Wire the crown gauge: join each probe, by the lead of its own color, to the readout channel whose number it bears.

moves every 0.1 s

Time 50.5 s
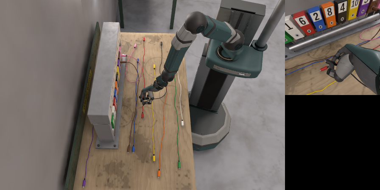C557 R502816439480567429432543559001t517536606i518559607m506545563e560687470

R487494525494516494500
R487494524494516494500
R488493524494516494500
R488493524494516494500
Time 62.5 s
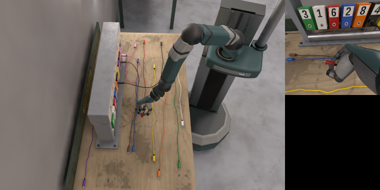C557 R499823422492575434411524538003t518534607i518557609m506545563e557696461

R497486490492513489500
R496486493492513490500
R494486495492514490500
R492487498493514491500
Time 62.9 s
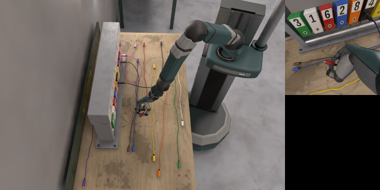C557 R498818419490569428423540549003t518534607i518557609m506545563e560691461

R491488500493515491500
R492491503493515491500
R491492505494515491500
R490493506494515492500
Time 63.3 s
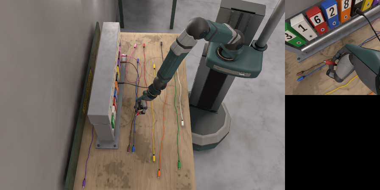C557 R494813419483563424441555559003t518534607i518557609m506545563e561689462

R491494507494516492500
R491495507494516492500
R490495507495516492500
R490496507495516492500
